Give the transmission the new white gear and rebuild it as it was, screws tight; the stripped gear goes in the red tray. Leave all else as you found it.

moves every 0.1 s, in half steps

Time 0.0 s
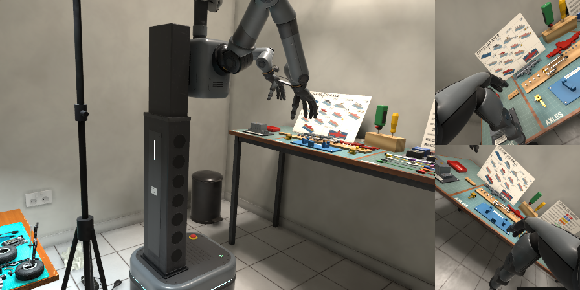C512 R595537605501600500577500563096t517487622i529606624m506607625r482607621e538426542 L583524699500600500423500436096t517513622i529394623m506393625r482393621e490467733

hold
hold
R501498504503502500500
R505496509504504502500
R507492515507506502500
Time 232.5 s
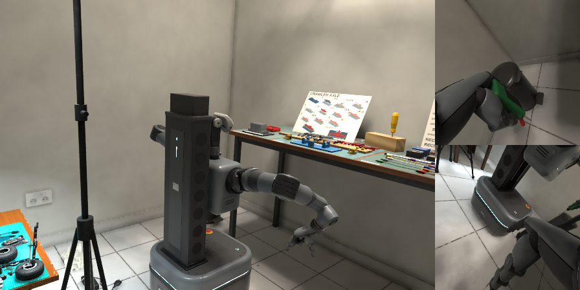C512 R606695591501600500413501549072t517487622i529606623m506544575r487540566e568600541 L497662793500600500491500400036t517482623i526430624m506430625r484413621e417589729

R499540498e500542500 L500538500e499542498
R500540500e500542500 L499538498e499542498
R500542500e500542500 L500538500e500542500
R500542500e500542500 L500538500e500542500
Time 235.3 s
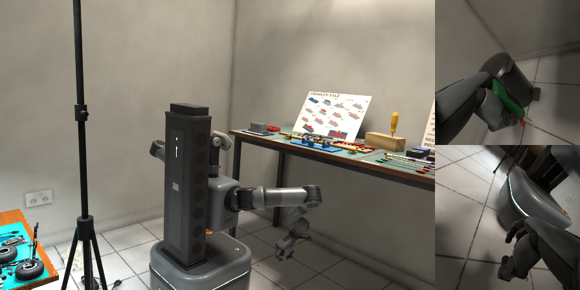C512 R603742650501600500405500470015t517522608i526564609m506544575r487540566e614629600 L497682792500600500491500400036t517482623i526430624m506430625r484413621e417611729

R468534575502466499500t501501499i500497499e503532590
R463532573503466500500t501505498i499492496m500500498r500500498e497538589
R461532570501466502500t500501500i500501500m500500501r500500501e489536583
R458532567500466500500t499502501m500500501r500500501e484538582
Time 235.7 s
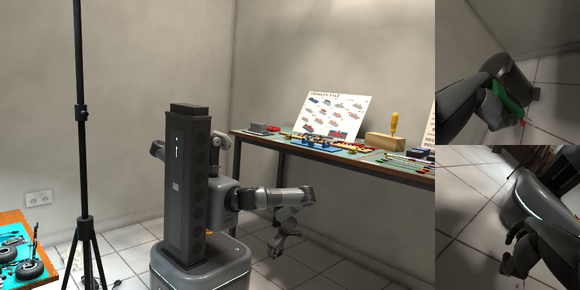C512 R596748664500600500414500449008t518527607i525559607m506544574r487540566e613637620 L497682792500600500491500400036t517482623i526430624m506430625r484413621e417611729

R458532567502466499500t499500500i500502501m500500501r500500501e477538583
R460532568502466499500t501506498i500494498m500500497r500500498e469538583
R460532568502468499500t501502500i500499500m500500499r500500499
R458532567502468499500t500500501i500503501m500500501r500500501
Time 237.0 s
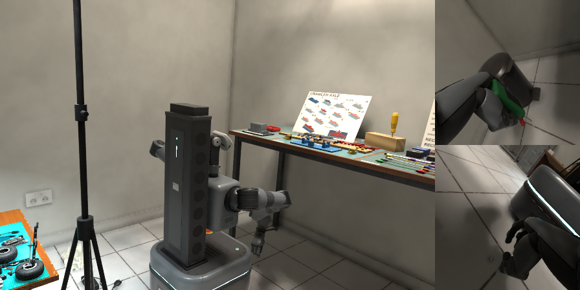C512 R577763695501600500452501412009t517529608i525564609m506544575r487540567e593657654 L497682792500600500491500400036t517482623i526430624m506430625r484413621e417611729

hold
R501500502
hold
R501500502
hold
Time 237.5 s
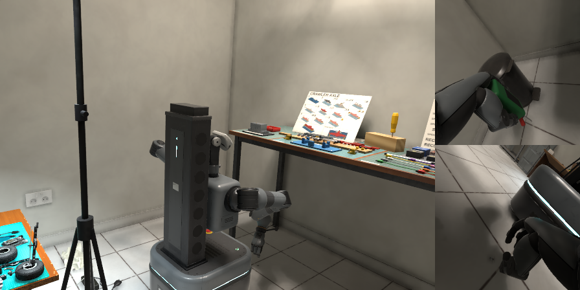C512 R578763696501600500452501412009t517529608i525564609m506544575r487540567e593657654 L497682792500600500491500400036t517482623i526430624m506430625r484413621e417611729

R498500501
hold
R500506500500498500500
R503516500500496500500
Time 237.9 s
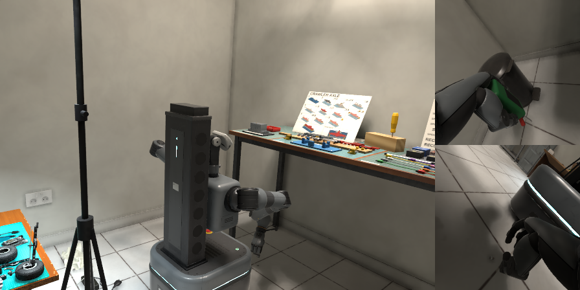C512 R578763696500600500452501412009t517529608i525564609m506544575r487540567e593657654 L497682792500600500491500400036t517482623i526430624m506430625r484413621e417611729

R500528500500492500500
R500538500500490500500
R500544500500490500500
R501546502502490499500
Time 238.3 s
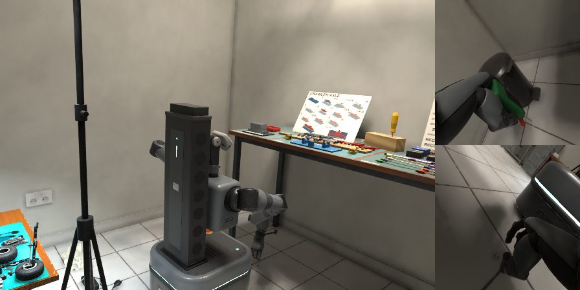C512 R578770696500600500457500410009t517529608i525564609m506544575r487540567e589664656 L497682792500600500491500400036t517482623i526430624m506430625r484413621e417611729

R501542502502490499500
R501532502502492499500
R500520500
hold
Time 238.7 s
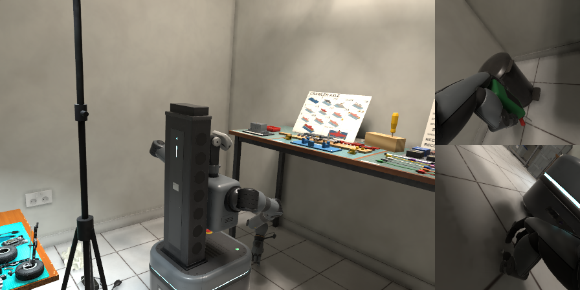C512 R578778696501600501463501407009t517529608i525564609m506544575r487540567e584670657 L497682792500600500491500400036t517482623i526430624m506430625r484413621e417611729

R500502500
hold
hold
R498508501501500502500
R500514500
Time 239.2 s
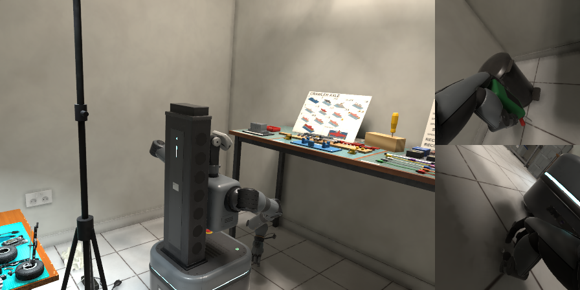C512 R578779696501600501463501407009t517529608i525564609m506544575r487540567e583671657 L497682792500600500491500400036t517482623i526430624m506430625r484413621e417611729

R500514500
R501510502
R500510503e485506510
R500510500
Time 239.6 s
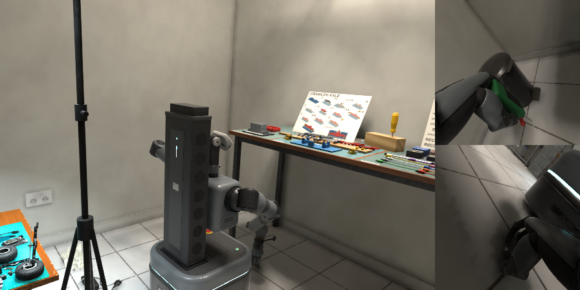C512 R578782696500600501463501407009t517529608i525564609m506544575r487540567e581673657 L497682792500600500491500400036t517482623i526430624m506430625r484413621e417611729

hold
hold
hold
Rt500505500i500495500
hold
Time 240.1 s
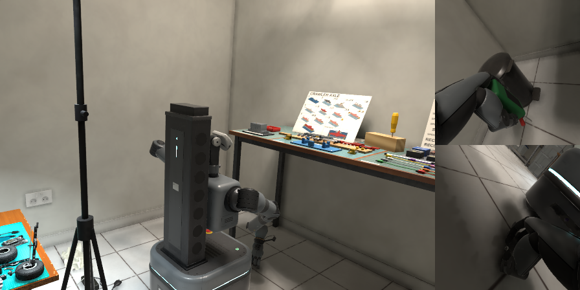C512 R578782696500600501463501407005t517531608i525561609m506544575r487540567e580673658 L497682792500600500491500400036t517482623i526430624m506430625r484413621e417611729

Ri500495500
Rt500502500i500495500
Rt500502500i500495500
Rt500503500i500495500
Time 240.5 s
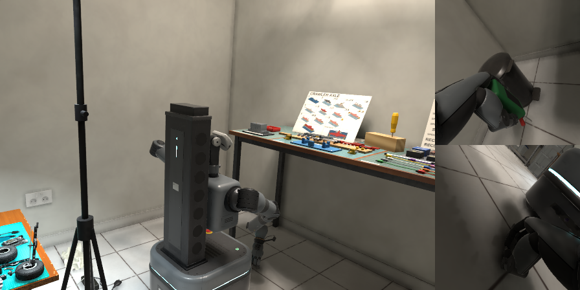C512 R578782696500600501463501407000t517534608i525555609m506544575r487540567e580673658 L497682792500600500491500400036t517482623i526430624m506430625r484413621e417611729

Rt500501500i500499500
Rt500501499i500499499m500500499r500500499
Rt501502498i500497498m500500497r500500497
hold
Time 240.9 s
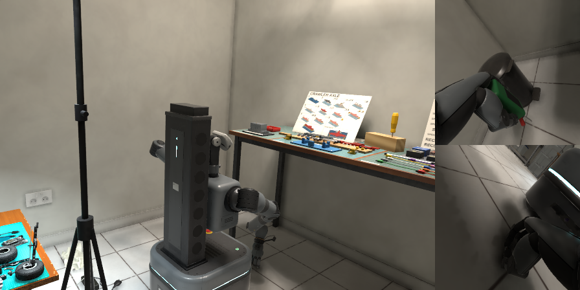C512 R578782696500600501463501407000t517535607i525554608m506544573r487540565e580673658 L497682792500600500491500400036t517482623i526430624m506430625r484413621e417611729

Rt501504499i500496499m500500497r500500497
Rm500500497r500500497
Rm500500497r500500497
Ri500497498m500500497r500500497
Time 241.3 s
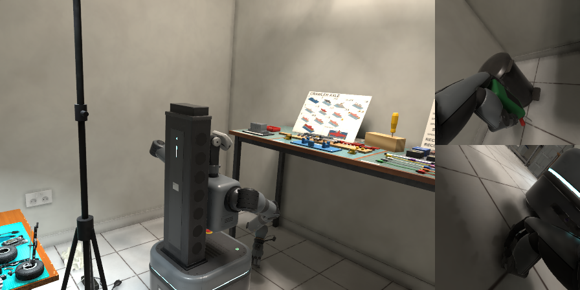C512 R578782696501600501463501407000t517535607i525553609m506544570r487540562e580673658 L497682792500600500491500400036t517482623i526430624m506430625r484413621e417611729

Rm500500497r500500497
R500498500m500500497r500501498
R500490500
R500482500
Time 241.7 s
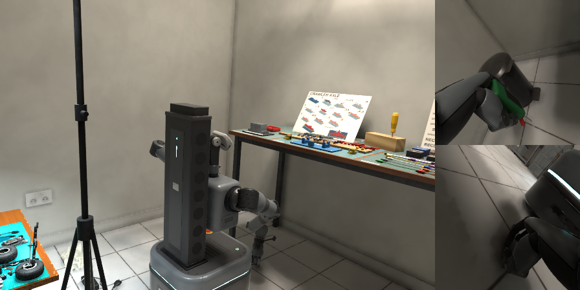C512 R578781696500600501463501407000t517535607i525554609m506544566r487541559e581672658 L497682792500600500491500400036t517482623i526430624m506430625r484413621e417611729

R500480500
R500480500498500501500m500501499r500501499
R498480501
R500484500
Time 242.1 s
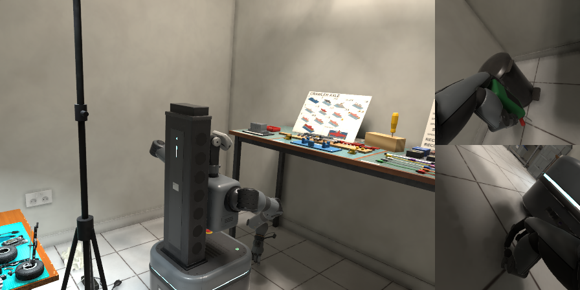C512 R578777696500600501463501407000t517535607i525554609m506545565r487542558e584669657 L497682792500600500491500400036t517482623i526430624m506430625r484413621e417611729

hold
hold
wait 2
R502496499500508500500 L493496498499488498500
R502492499500518500500 L486494496498474497500
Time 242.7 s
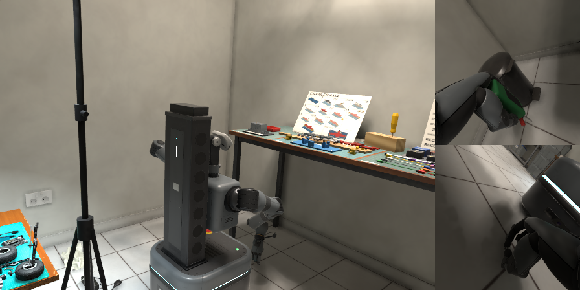C512 R578776696500600500461500408000t517535607i525554609m506545565r487542558e585668657 L496682792501600499494499400036t517482623i526430624m506430625r484413621e417611729

R502486496500526500500 L478494492495462497500
R502482493500532500500 L473494491493454495500
R502480493500536500500e530478483 L470494491493450495500
R503480495500536500500 L470492491493448495500
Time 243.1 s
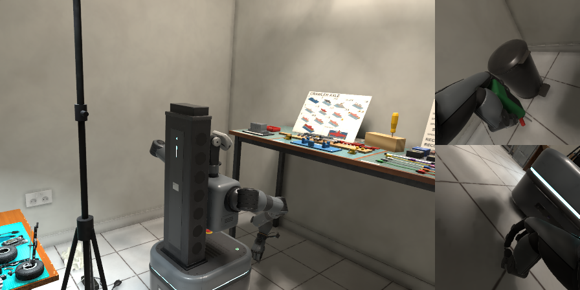C512 R578773695500600501441501419000t517535607i525554609m506545565r487542558e591665653 L491681790505600496526495404036t517482623i526430624m506430625r484413621e417611729

R503482495500536500500 L470492491493448495500
R504482492500536500500 L470492491493448495500
R504484492501536502500 L471494490493448495500
R504484492501536502500e529482472 L471494490492448493500
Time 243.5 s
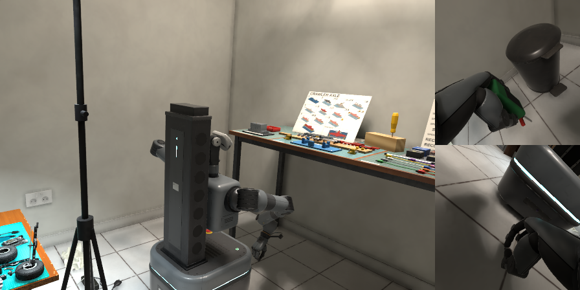C512 R579769694501600501424501435000t517535607i525554609m506545565r487542558e597661648 L485680789511599494556489418036t517482623i526430624m506430625r484413621e418611730

R504488489498538501500e524482476 L470494491492450493500
R507488489498536501500 L468494489493450495500
R507490489500536500500 L470494488493448495500
R507490489500536500500 L473494488493448495500
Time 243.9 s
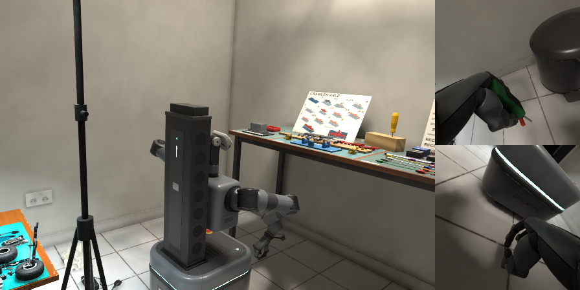C512 R580767691501600501408501461000t517535607i525554609m506545565r487542558e603658641 L478679786519598495585481450036t517482623i526430624m506430625r484413621e418610729

R508492488501536502500 L473494488495448497500
R510492487501536502500 L473494488495448497500e498506501
R509494485500536500500 L476494489496448495500
R510494487500536500500e517482471 L476496489498450497500
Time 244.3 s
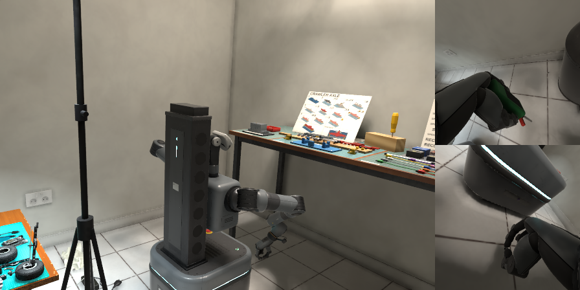C512 R582765689501600501401501487000t517535607i525554609m506545565r487542558e607655633 L473679784524597499596477487036t517482623i526430624m506430625r484413621e417611729

R509496485500536503500 L477498488497448500500
R510494487501536502500 L478498489498448497500
R510494487500536500500 L481496489498448497500
R510494487500536500500 L480496488499448498500
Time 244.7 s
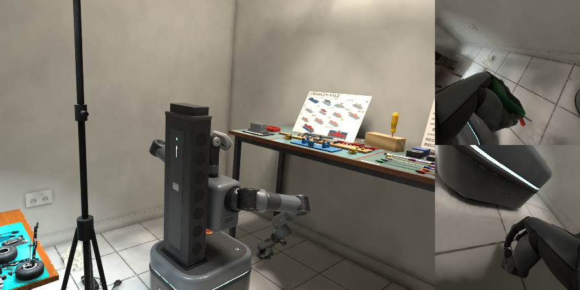C512 R584764686500600501401500514000t517535607i525554609m506545565r487542558e611651626 L468678782524597506594475525036t517482623i526430624m506430625r484413621e417610728

R509496485500536500500e510480471 L482498487500448500500
R509496485500534500500e510478474 L482498487500448500500e495502494
R508494491501528502500e508484478 L483496488499448498500
R505496491501522502500e505492483 L483496488499448498500
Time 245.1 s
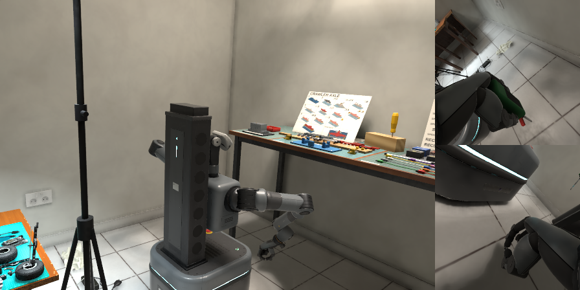C512 R586763683501600501407500536000t517535607i525554609m506545565r487542558e613648620 L465679780521597514580475555036t517482623i526430624m506430625r484413621e416611727

R503498495500512500500e502492490 L484496487500448500500
L486498488500448500500
L484500490498448501500
R501498502500500500500 L484496490500448500500
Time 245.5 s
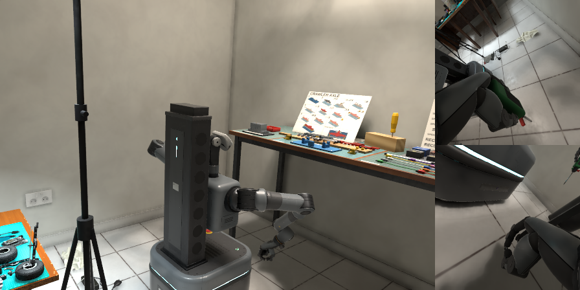C512 R586763682500600501410500543000t517535607i525554609m506545565r487542558e613647619 L461678778514597520552475582036t517482623i526430624m506430625r484413621e415609724

R500498500 L486498488500450500500
L486498488500450500500
R500500500 L487498490500458500500
L491496492500468500500
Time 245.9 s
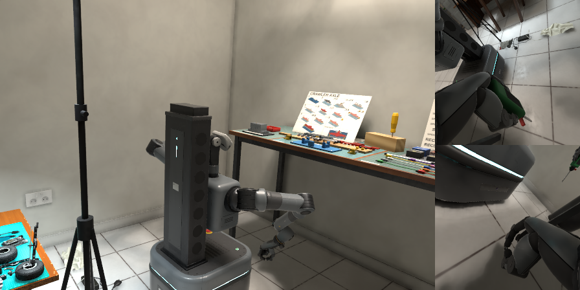C512 R587763682500600501410500543000t517535607i525554609m506545565r487542558e613646619 L457678775505597524516475596036t517482623i526430624m506430625r484413621e413608721

L496498495
L499498498500496500500
hold
hold
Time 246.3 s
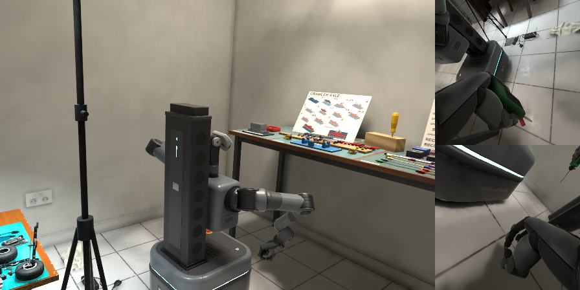C512 R587763682500600501410500543000t517535607i525554609m506545565r487542558e613647619 L457678775503597524509476597036t517482623i526430624m506430625r484413621e413608720

R511488481
R523476458
R537466434500502500500
R543460419e507458423
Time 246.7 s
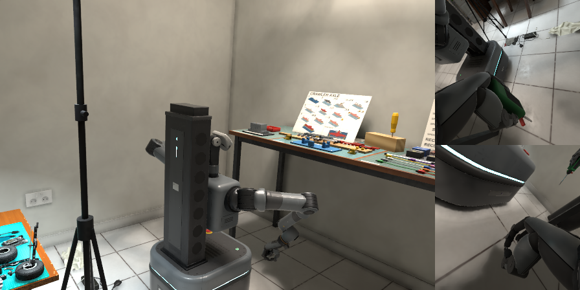C512 R591759674500600501410500544000t517535607i525554609m506545565r487542558e614642610 L457678775503597524509476597036t517482623i526430624m506430625r484413621e413608720

R547454414500502500500e500452420
R547452414500502500500
R548454413
R545454413498502501500
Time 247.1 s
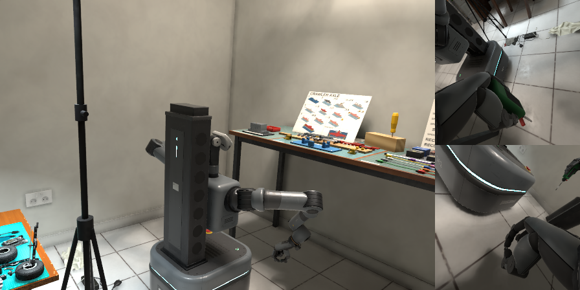C512 R602747653501600501411500545000t517535607i525554609m506545565r487542558e613633592 L457678775503597524509476597036t517482623i526430624m506430625r484413621e413608720

R540454412e473460419 L499498498
R536452410498502501500e468458425
R529450408498502501500
R519450405498502501500
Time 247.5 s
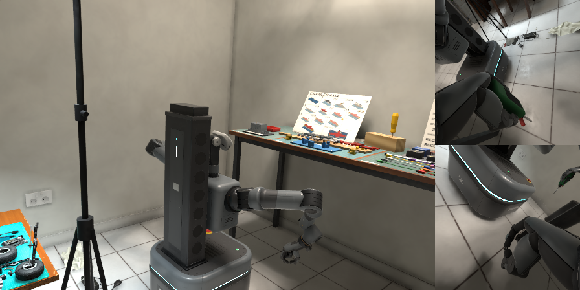C512 R608738636500600501411499546000t517535607i525554609m506545565r487542558e606625574 L457678775503597524509476597036t517482623i526430624m506430625r484413621e413607720

R511450404499504498500
R503450405
R498448404498502501500
R496448406498504501500
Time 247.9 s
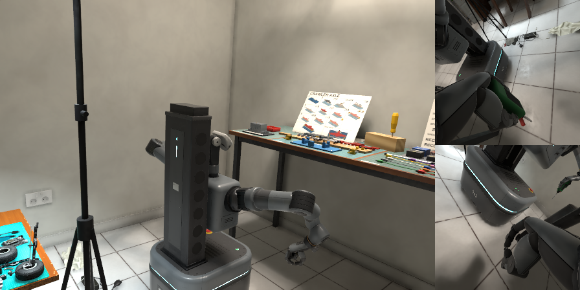C512 R608726612500600501413500549000t517535607i525554609m506545565r487542558e590620556 L457678775503597524509476597036t517482623i526430624m506430625r484413621e413607720

R495448404
R495450407498502501500
R494458423498502501500
R498468443
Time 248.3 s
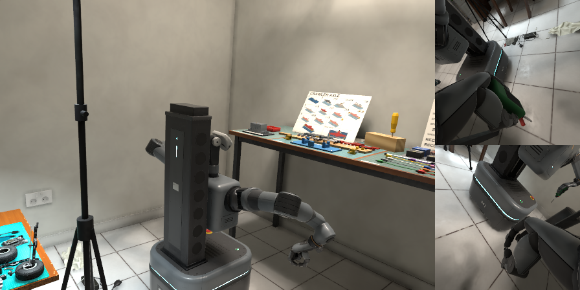C512 R607716596500600501414500551000t517535607i525554609m506545565r487542558e572618544 L457678775503597524509476597036t517482623i526430624m506430625r484413621e413607720

R501484469
hold
R500500500
hold
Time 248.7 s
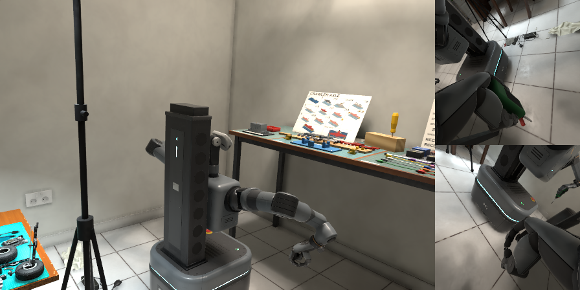C512 R607714592500600501414500551000t517535607i525554609m506545565r487542558e569618542 L457678775503597524509476597036t517482623i526430624m506430625r484413621e413607720

hold
R502496499 L500494500
R502490499e496498495 L500488500e497496500
R500484500e498488497 L502480499e497488500
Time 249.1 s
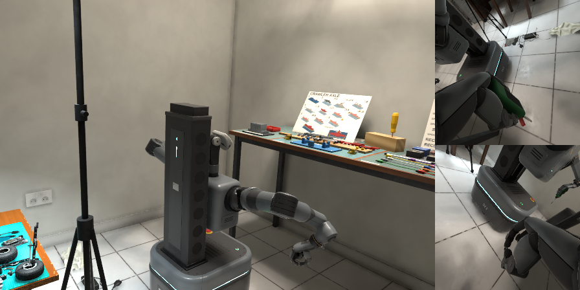C512 R607713592500600501414500551000t517535607i525554609m506545565r487542558e569618542 L457677775503597524509476597036t517482623i526430624m506430625r484413621e413607720

R500478500e500476500 L502474499e498478501
R500472500e500470500 L500470500e500470500
R500466500e500464500 L500464500e500464500
R500460500e499460498 L500458500e499460498
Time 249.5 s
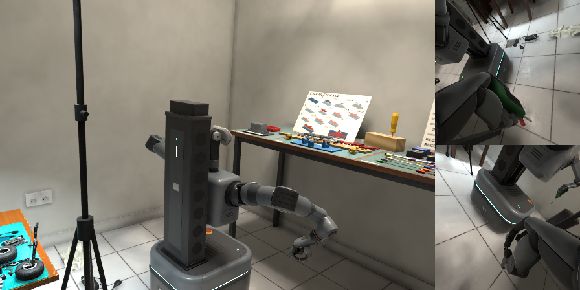C512 R607706592500600501414500551000t517535607i525554609m506545565r487542558e569612542 L457670775503597524509476597036t517482623i526430624m506430625r484413621e413601720

R500454500e497456500 L500450500e499456498
R500448500e493456498 L500446500e500456497
R500454500e496460498 L500452500e500460497
R500462500e499462498 L500458500e499462498
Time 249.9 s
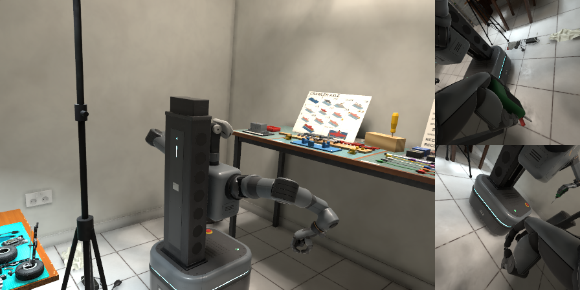C512 R607696592500600501414500551000t517535607i525554609m506545565r487542558e568603542 L457660775503597524509475597036t517482623i526430624m506430625r484413621e413592719

R500460500e500460500 L500458500e499460498
R500460500e500460500 L500458500e499460498
R500462500e500460500 L499460498e499460498
R500460500e500460500 L502458499e499460498
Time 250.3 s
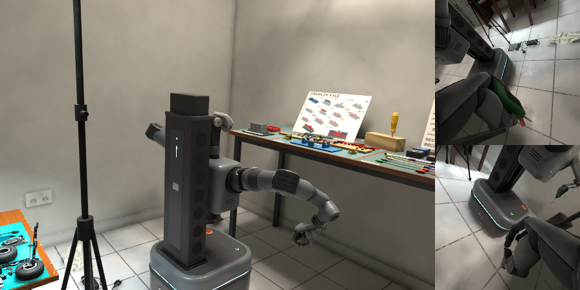C512 R607688592500600501414500551000t517535607i525554609m506545565r487542558e568595541 L457653775503597524509476597036t517482623i526430624m506430625r484413621e413584719

R500460500e500460500 L502458499e499460498
R500462500e500460500 L500460500e500460500
R500460500e500460500 L500458500e499460498
R500460500e500460500 L500456500e499460498
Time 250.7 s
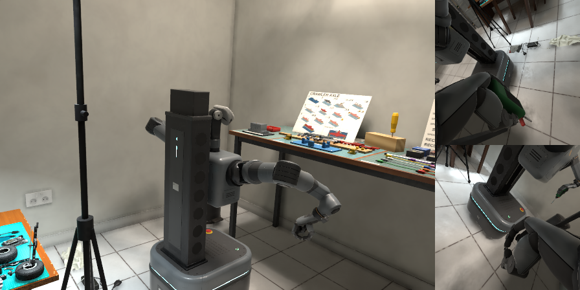C512 R607680592500600501414500551000t517535607i525554609m506545565r487542558e568586541 L457644775503597524509476597036t517482623i526430624m506430625r484413621e413575720

R500460500e500460500 L499456498e499460498
R500462500e500458500 L499458498e499458498
R500458500e500458500 L500456500e500456500
R500458500e500456500 L500456500e500456500
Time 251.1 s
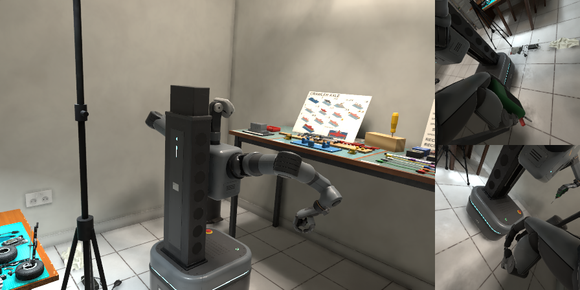C512 R607670592500600501414500551000t517535607i525554609m506545565r487542558e568577541 L457634775503597524509476597036t517482623i526430624m506430625r484413621e413566719

R502458499e500456500 L500456500e500458500
R499460498e500458500 L502458499e499458498
R500458500e497458500 L502454499e499458498
R500458500e499458498 L500454500e499458498
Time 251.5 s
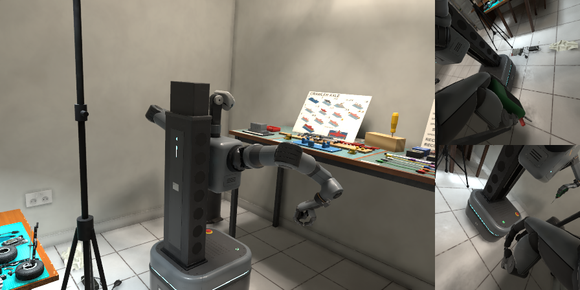C512 R607661592500600501414500551000t517535607i525554609m506545565r487542558e568568541 L457625775503597524509475597036t517482623i526430624m506430625r484413621e413557720

R500458500e500456500 L500456500e499456498
R500456500e500456500 L500456500e499456498
R500458500e500456500 L500456500e499456498
R500458500e500456500 L500454500e499456498
